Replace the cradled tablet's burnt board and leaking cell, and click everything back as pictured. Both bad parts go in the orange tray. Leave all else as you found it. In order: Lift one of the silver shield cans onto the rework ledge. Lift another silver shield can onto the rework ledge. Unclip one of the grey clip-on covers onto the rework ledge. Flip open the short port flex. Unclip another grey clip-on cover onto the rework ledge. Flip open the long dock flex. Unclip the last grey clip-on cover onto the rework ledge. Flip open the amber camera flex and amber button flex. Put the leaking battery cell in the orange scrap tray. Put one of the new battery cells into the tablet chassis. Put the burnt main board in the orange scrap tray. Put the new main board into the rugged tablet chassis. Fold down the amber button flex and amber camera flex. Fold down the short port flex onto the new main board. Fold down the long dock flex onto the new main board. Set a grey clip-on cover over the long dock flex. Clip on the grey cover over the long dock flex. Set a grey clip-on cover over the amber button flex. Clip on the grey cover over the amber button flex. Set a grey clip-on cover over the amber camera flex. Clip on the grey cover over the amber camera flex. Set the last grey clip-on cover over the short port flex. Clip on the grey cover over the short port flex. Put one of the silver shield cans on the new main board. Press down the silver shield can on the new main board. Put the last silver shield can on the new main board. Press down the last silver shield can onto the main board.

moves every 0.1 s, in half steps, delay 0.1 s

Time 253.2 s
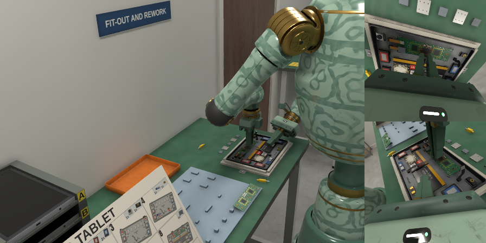C525 R578671560428549451444500583000e672611553 L560669559501600502556498583008e522605497

L519452485505504496500
L526454479504504495500
L531456473504504495500
L536462470501506496500
L538468466501506496500
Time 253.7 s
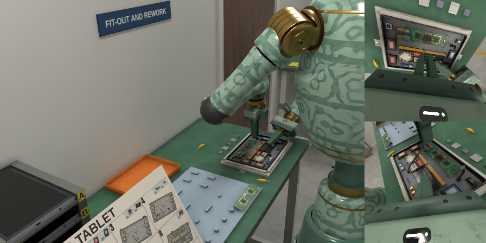C525 R578671560428548451444500583000e672611553 L566656554503600507558493581008e518602494

L542476464501506496500
L542484464500508497500
L542492464498508496500e513514493
L540498468497506498500e517516491
L533502473498506499500
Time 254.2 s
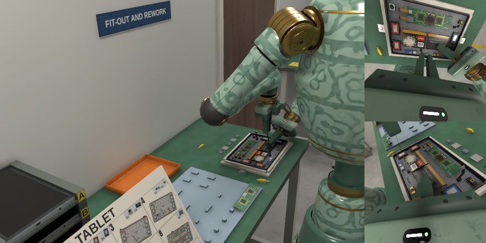C525 R578671560428549451444500583000e672611553 L575650545505600508561490578008e520604492

L526506479
L518506486
L510506493497502500500
L507506498
hold
